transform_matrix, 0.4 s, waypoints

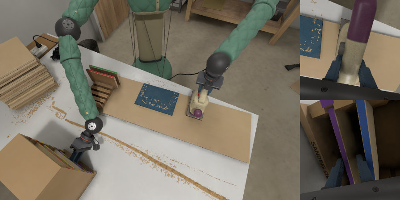R 1167 -474 863, 75 -55 -36, 29 -21 93, 29. L 895 218 989, 0 0 -100, 42 91 0, 34. Base. Camera 1306 -75 1669, -49 1 -87, 8 100 -3
right matrix: 0.588 0.292 0.755 1.167 0.809 -0.213 -0.548 -0.474 0.001 0.933 -0.361 0.863; gripper: 0.029
left matrix: -0.905 0.425 -0.003 0.895 0.425 0.905 0.001 0.218 0.003 0.000 -1.000 0.989; gripper: 0.034
base: 0.000 0.000 0.000

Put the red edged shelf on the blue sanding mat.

right matrix: 0.739 0.142 0.658 1.071 0.583 -0.624 -0.520 -0.432 0.336 0.769 -0.544 0.915; gripper: 0.041
left matrix: -0.904 0.427 -0.003 0.894 0.427 0.904 0.003 0.218 0.004 0.001 -1.000 0.994; gripper: 0.024
